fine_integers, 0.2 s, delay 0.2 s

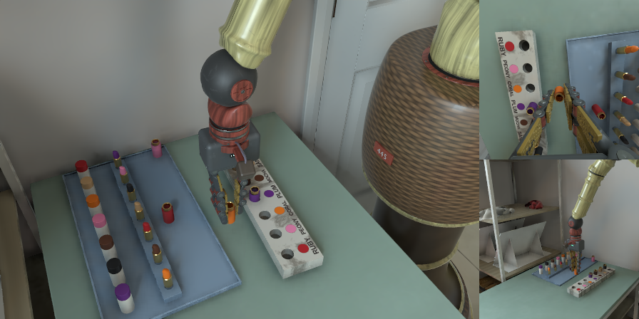R 584 29 859, 1 -1 -100, 100 -6 1, 20. Base. Camera 799 549 1480, -31 -68 -67, -91 42 0
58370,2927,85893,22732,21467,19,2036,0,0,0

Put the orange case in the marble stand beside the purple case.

51928,3713,86308,22701,21637,-70,1493,9,5,1
